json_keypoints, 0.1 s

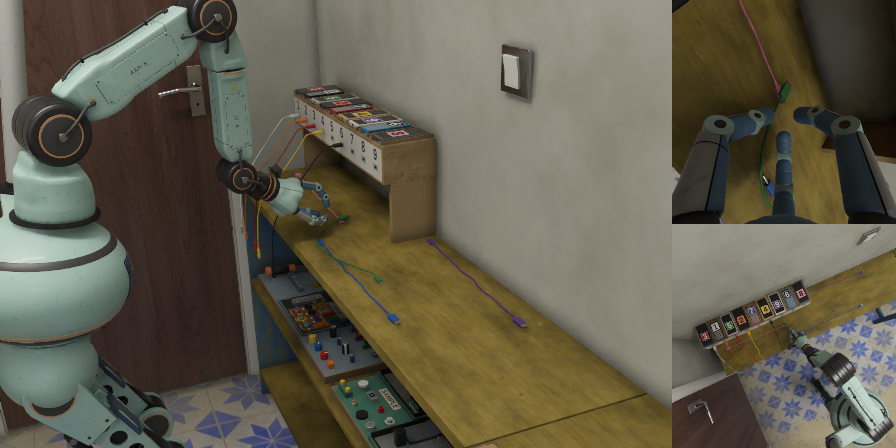R 546 97 809, 83 10 -56, 38 -82 42, 25, tips 0 -21 147, 18 10 147, -18 10 147. Base. Camera -121 -1478 1460, 38 85 -37, 90 -43 -5
{"arm": {"points": [447.4, 84.3, 875.2, 537.8, 115.2, 799.1, 555.1, 78.2, 818.0], "thumb": [0.0, -20.5, 146.5], "index": [17.9, 10.3, 146.7], "middle": [-17.6, 9.9, 146.7]}, "base": [0.0, 0.0, 0.000]}

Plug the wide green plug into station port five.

{"arm": {"points": [447.4, 84.3, 872.2, 537.8, 115.2, 796.1, 555.1, 78.2, 815.0], "thumb": [0.0, -20.2, 146.8], "index": [18.2, 10.4, 146.8], "middle": [-18.1, 9.9, 147.2]}, "base": [-0.2, 0.2, 0.000]}
